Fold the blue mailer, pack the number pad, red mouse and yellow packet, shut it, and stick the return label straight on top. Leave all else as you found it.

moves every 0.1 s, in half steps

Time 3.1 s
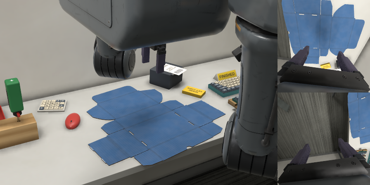C528 R581606443500600500453500588094e549580363 L515626543500600500453500588094e486584459

hold
hold
L501498501503500500500
L504494507506498503500
L505490511510498504500
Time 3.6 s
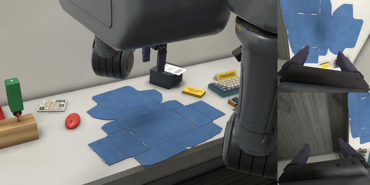C528 R581606443500600500453500588094e549580363 L516625544498600503452497588094e485584459

L510486513513498505500
L514486509515498505500
L518486508518498505500e455500507
L523486503520500503500e447498511
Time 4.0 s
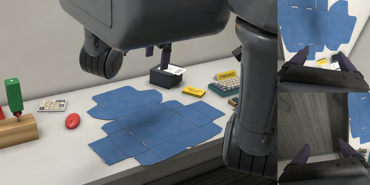C528 R581606443500600500453500588094e549580363 L520622546495599516451484586094e478584461

L528488495521502502500e445494511
L534494481523502501500
L538502467521504499500
L537512451518506496500
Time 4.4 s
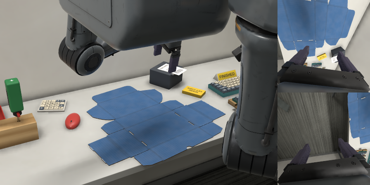C528 R581606443500600500453500588094e549580363 L527621541495595532454469583094e464582464

L533520433514506495500
L526530411511508495500
L517538393507510493500
L501544377500510492500
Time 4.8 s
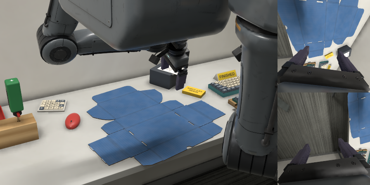C528 R581606443500600500453500588094e549580363 L532629520501592539457465583094e448576468

L485548365495510491500e435468507
L468550354490508493500e438464507
L447546346486506494500e439460508
L431538347482504495500e439456508
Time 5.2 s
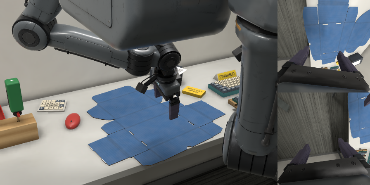C528 R581606443500600500453500588094e549580363 L523639487508595531460474588094e434567471

L419530348479500498500e445456509
L409520355479498501500e452456507
L404510365477496502500e456456506
L402500377479496504500e460458508
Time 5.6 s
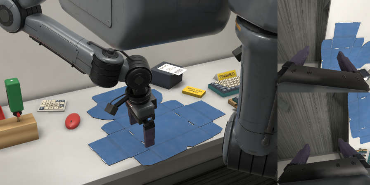C528 R581606443500600500453500588094e549580363 L502643456507598516458488590094e423557474

L405492394480494505500e467460509
L414488410481494507500e473462512
L424484426484494507500e480470511
L438484443489494505500e486476508
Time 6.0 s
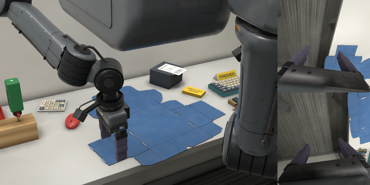C528 R581606443500600500453500588094e549580363 L484640438503600504454498589094e417549477

L453486459491496505500e490482507
L469490474494498506500e491488505
L485496487497498503500
hold
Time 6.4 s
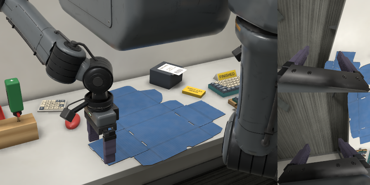C528 R581606443500600500453500588094e549580363 L478638433500600500452500588094e415546478

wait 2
B501500501
B503500505
B506499512
B509498518
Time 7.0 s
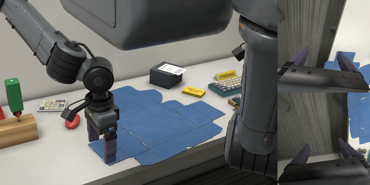C528 R581606445500600500451500587094e550580365 L478638433500600500451500587094e415547477

B513498524
B516497531
B519497537
B522497542
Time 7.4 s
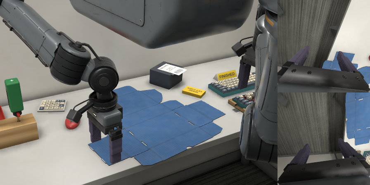C528 R582606455500600500444500583094e559580372 L481638433500600500443500582094e413547471

B525497548
B528496553
B531496557
B533496562
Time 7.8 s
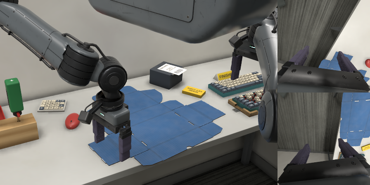C528 R581606472500600500431500572094e572580386 L485638434500600500431500572094e413547461

B535496566
B537496570
B538495573
B540495576
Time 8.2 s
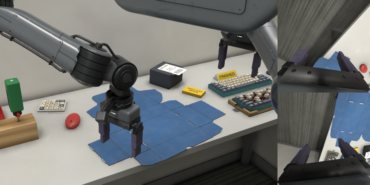C528 R577606494500600500417500556094e586580409 L491638437500600500417500555094e414547447

B541496578
B542496580
B543495582
B544495583
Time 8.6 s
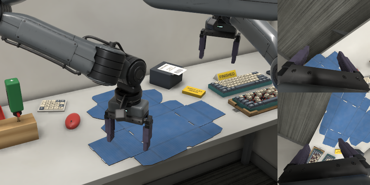C528 R565606518500600500406500534094e595580437 L496638441500600500406500533094e419546432

B544496584
B544496583
B544495582
B543495581
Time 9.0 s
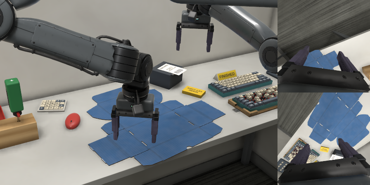C528 R548606539500600500400500509094e597580469 L501638447500600500400500508094e428546419

B542496580
B541496578
B540496576
B538495572
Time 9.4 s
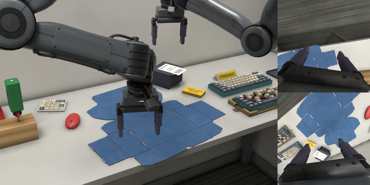C528 R527606554500600500401500484094e592580498 L503638454500600500401500484094e440546409

B536495569
B534496565
B532496561
B530496556
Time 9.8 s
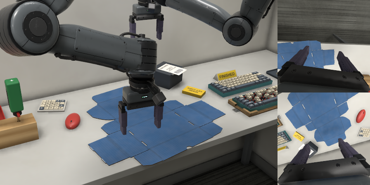C528 R507606562500600500406500465094e582580520 L504638459500600500407500464094e451547402

B527497551
B524497547
B522497541
B519497535
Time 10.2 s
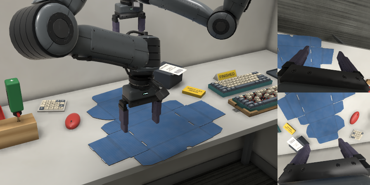C528 R492606566500600500413500451094e572580535 L504638463500600500413500451094e460547399

B515497529
B511498523
B508499516
B505499510
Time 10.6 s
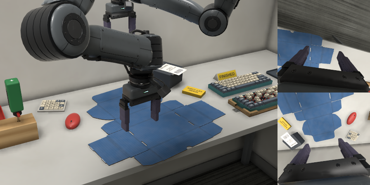C528 R484606566500600500416500445094e566580542 L504638465500600500417500444094e465547398

hold
hold
hold
hold
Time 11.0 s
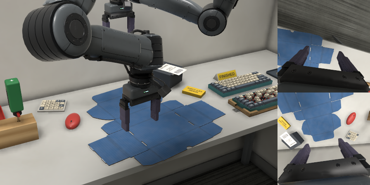C528 R483606566500600500417500444094e566580543 L504638465500600500417500444094e465547398

hold
hold
R500504500 L500504500
R500514500e500516500 L500514500e500516500
R500526500e500528500 L500524500e500528500
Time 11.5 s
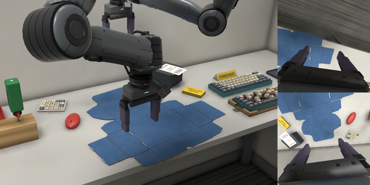C528 R483608567500600500417500444094e566581543 L504640466500600500417500444094e465548398

R500524500e500526500 L500524500e499526501
hold
hold
R500500500 L500500500
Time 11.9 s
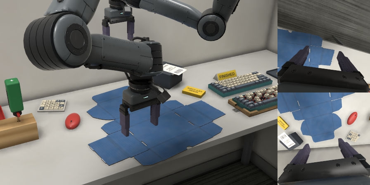C528 R483611567500600500417500444094e566585543 L504642466500600500417500444094e465551398

hold
hold
R526528481500500500486 L500538497500498500460
R552556459 L499578493500496500460
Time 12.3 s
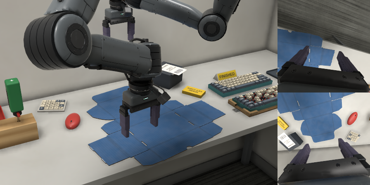C528 R485613565500600500417500444094e569586542 L503646466499600500418500443094e466551398

R563568451500498500500 L503590486499496499460
R561566453 L500582489501496499500
R558566456 L497550497
R559566455499498499500 L499516499500500500460
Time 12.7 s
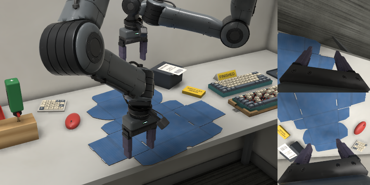C528 R499628555500600500417500444080e586589536 L504662464500600500419500441067e472554399

R561564453 L500500500500500500460
R559564455500498500500 L500498500500500500460
R559566455 L500500500500500500462
R559566455 L500500500
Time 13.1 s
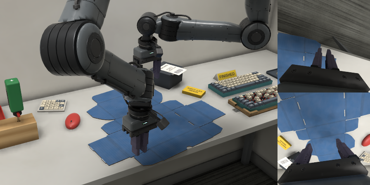C528 R510641546500600500418500443080e602588533 L503662464500600500419500441017e472554399

R558564453500498500500
R559564455
R559566455
R559566455
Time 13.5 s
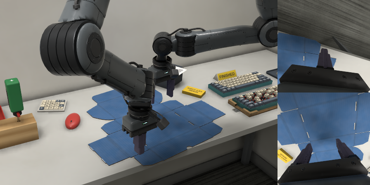C528 R525657534500600500419500442080e614586533 L504662464500600500419500441000e472554399

R552566459500498500500
R543564467
R526562481
R509556492
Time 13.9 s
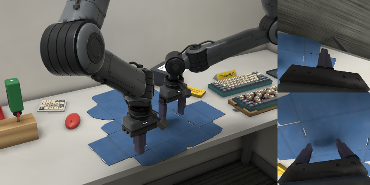C528 R535672527500600500419501441080e619585533 L504662464500600500419500441000e472554399

R499542499
R499528501
R501516501
R503516500
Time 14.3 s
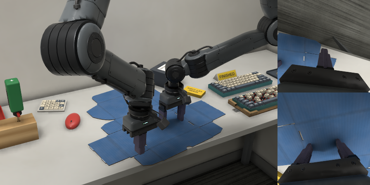C528 R534677527500600500419500441079e617585532 L504662464500600500419500441000e472554399

R510516490
R519516479
R528516468
R531516463
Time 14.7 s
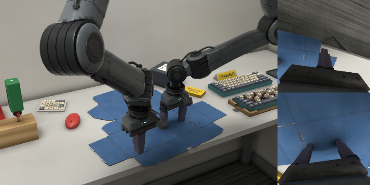C528 R535676525499600501419500441080e618585533 L503663464500600500419500441000e472554399

R526516469
hold
hold
hold
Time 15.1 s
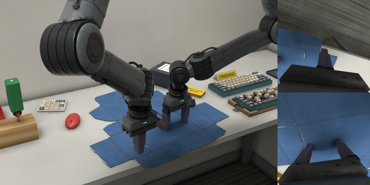C528 R537677522499600501419500441080e619584533 L503663464500600500419500441000e472554399

hold
hold
L503500494
L503500492
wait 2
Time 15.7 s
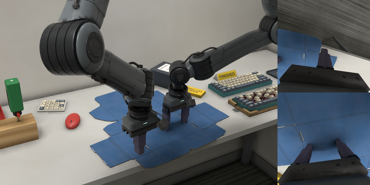C528 R537677522499600501419500441080e619584533 L503663463500600500419500441000e472554399

hold
R507516493 L490524510
R503516497 L480550522500502500500
R501516499 L484558521
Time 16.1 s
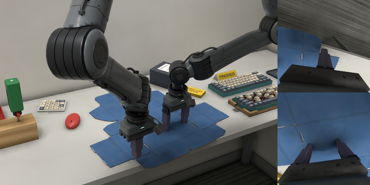C528 R537677522500600500419500441080e619584532 L501670467500600500419500442000e473557401

L494552508499502499500
L499538501
L500524500500500500500
L506510503
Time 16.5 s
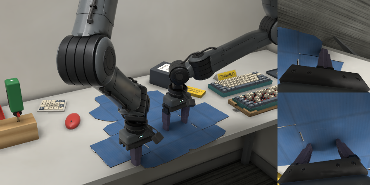C528 R537677522500600500419500441080e619585532 L501677468500600500418500443000e477562404

L508500506
L508496506
L508492506
L508488506
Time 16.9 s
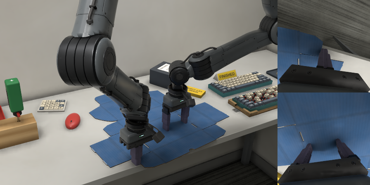C528 R537677522500600500419500441080e619584532 L501677468499600499418499442000e477563405

L510484507
L513480507
L514476509
L515470510
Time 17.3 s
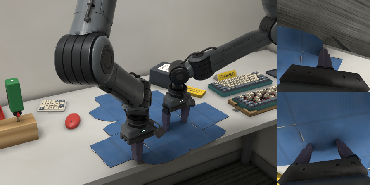C528 R537677522500600500419500441080e619584532 L502672468499600499418498442000e476561404

L521468513
L525466518506500492500
L532466522510500488500
L540472528510500485500
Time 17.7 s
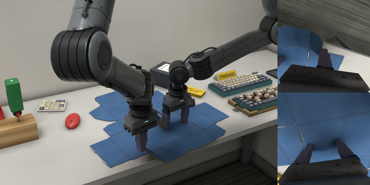C528 R537677522500600500419500441080e619584532 L506664471504600502418504442000e475559402

L547480532512500483500
L550494535510500485500e516508502
L546500531509500489500
L545510532507500490500
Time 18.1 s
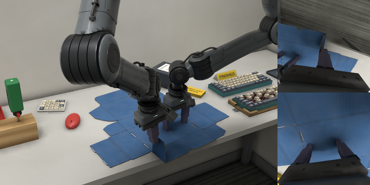C528 R537677522500600500419500441080e619585532 L517663479514599510419517443000e479560402

L540518528506500492500
L535524525
L531530521501500499500
L526534516
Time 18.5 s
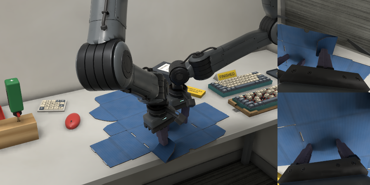C528 R537677522500600500419500441080e619585532 L524670484516598512420520444000e485566407

L518536510
L510532507
L506526503
L501516501
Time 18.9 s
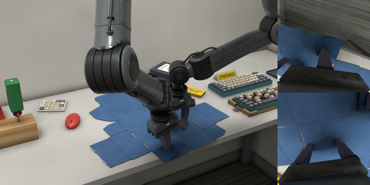C528 R537677522500600500419500441080e619585532 L527675486516598512420520444000e488570411

hold
hold
L485480490
L467452477500500500500
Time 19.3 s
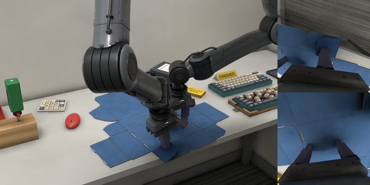C528 R537677522500600500419500441080e619585532 L525672485517598512420520444000e487569409

L442448459496500507500
L425464453491500511500
L411482480490500512500
L409496515491500511500
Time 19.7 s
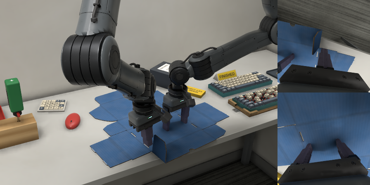C528 R537677522500600500419500441080e619585532 L508665479509599506419511443000e479561403

L410504547496500510500
L415506562496500507500
L416508569494500506500
L416508569496500504500
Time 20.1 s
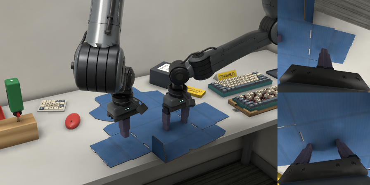C528 R537677522500600500419500441080e619585532 L489667493504600502418505443000e482569410

L416508569497500506500
L419512566497500506500
L436524555497500506500
L455538540
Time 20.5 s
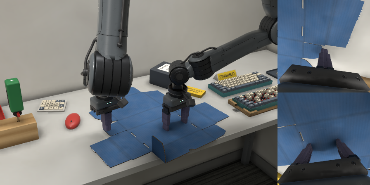C528 R537677522500600500419500441080e619585532 L474671506500600501418501443000e485578424

L475542521499500501500
L493536507e475508521
L504522502
L508506503
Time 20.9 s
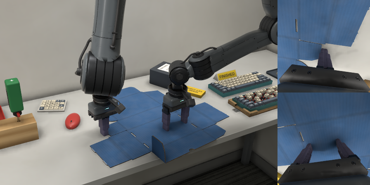C528 R537677522500600500419500441080e619585532 L472677508500600500418500442000e481581430

L510496504
L508492503
L510488504
L510484504
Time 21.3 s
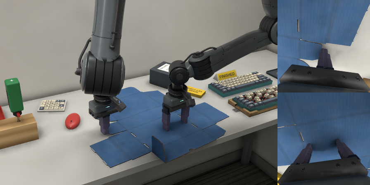C528 R537677522500600500419500441080e619585532 L473675509499600499418499442000e481581429

L511480506
L511478506
L515474510
L520470512
